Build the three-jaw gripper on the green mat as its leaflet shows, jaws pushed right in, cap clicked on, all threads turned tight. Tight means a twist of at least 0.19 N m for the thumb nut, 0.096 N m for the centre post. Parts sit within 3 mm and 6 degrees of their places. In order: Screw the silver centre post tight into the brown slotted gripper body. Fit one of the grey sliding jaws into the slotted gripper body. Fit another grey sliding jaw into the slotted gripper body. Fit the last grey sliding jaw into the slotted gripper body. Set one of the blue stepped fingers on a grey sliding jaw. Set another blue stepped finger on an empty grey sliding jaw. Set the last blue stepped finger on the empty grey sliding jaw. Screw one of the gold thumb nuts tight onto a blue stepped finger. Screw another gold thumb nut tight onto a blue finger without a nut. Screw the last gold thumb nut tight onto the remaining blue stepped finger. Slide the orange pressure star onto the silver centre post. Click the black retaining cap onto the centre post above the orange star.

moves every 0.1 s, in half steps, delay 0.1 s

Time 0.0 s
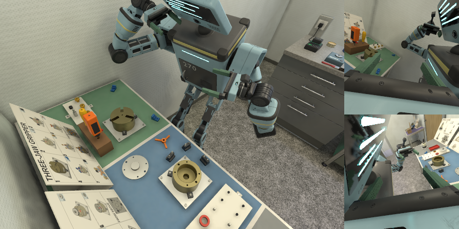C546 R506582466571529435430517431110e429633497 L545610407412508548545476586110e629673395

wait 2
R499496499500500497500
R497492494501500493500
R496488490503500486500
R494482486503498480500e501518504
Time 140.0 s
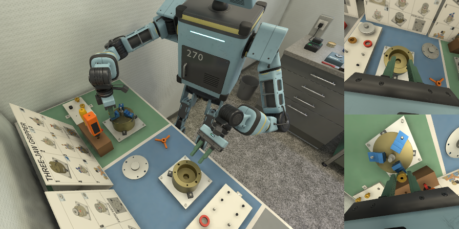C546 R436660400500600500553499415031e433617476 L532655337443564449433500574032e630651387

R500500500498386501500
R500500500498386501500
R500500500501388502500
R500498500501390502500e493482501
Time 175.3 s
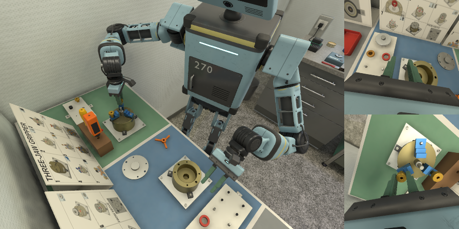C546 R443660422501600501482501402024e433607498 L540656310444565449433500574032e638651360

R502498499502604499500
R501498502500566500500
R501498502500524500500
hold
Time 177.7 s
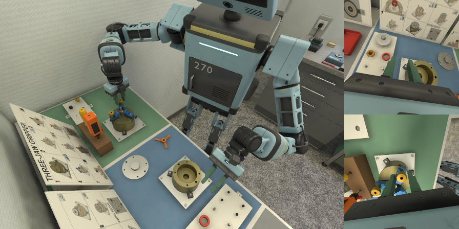C546 R443660422501600500553499585032e432606498 L540656310444565449433500574032e638652359

R500500500498388501500
R500498500497388500500
R500502500500386500500
R500500500500388500500
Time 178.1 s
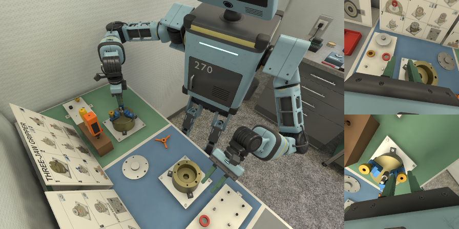C546 R443660422501600500473500596032e432604498 L540656310444565449433500574032e638651359

R500500500500388500500
R500500500497388500500
R500500500497394500500
R500500500500432500500
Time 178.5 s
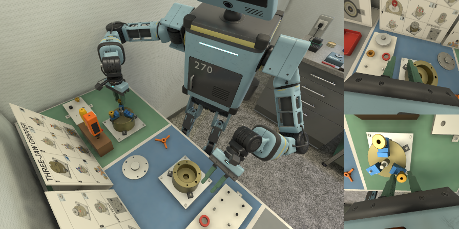C546 R443660422501600500411501545032e432604498 L540656310444565449433500574032e638651359

hold
hold
hold
R500500500500546500481
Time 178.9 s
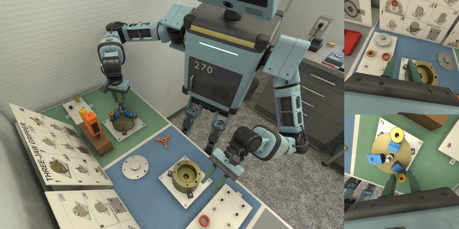C546 R443660422501600501401501516032e432604497 L540656310444565449433500574032e638651359

R500500500500594500500
R500500500500612500500e500496503
R500500500500612500500
R500500500502614499500
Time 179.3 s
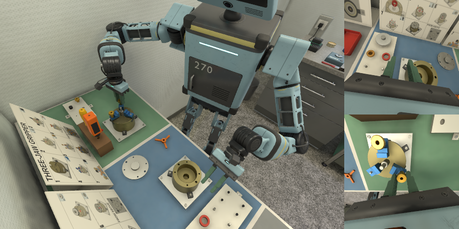C546 R443660422501600500424501565024e432604498 L540656310444565449433500574032e638651359

R500500500502614499500
R500498500503614500500
R500498500503612500500
R500500500502612499500
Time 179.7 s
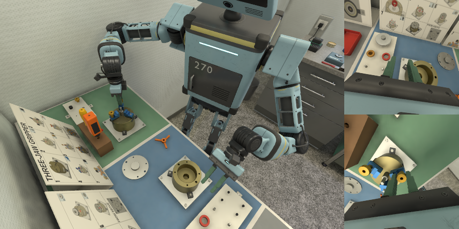C546 R443660422501600500498500600024e432605498 L540656310444565449433500574032e638651359

R500500500500614500500e500498500
R500500500500612500500
R500500500502612499500
R502500499502614499500
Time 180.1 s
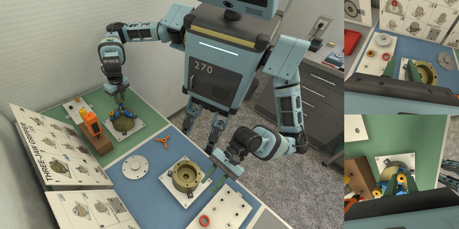C546 R443660422500600500572499569024e432605498 L540656310444565449433500574032e638651359

R502500499502612499500
R502500499502612499500e499496498
R502500499499614498500
R502500499499614498500
